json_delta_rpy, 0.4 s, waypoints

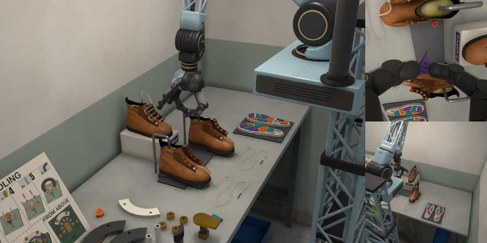R 471 139 256, 6 0 -100, 100 -7 6, 10, tips 0 -20 159, 30 113 166, 0 13 161, -30 112 167. Camera -322 1329 945, 51 -74 -45, -83 -55 -3

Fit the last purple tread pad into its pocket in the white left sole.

{"arm": {"position": {"x": -21.7, "y": -148.8, "z": -8.7}, "rotation": {"roll": -0.5, "pitch": 0.3, "yaw": -24.3}, "grip": 0.00, "thumb": {"thumb_x": 0.0, "thumb_y": 3.1, "thumb_z": -2.1}, "index": {"index_x": 0.0, "index_y": -0.8, "index_z": 0.3}, "middle": {"middle_x": 0.0, "middle_y": -4.6, "middle_z": -2.2}, "ring": {"ring_x": 0.0, "ring_y": -0.8, "ring_z": 0.3}}}
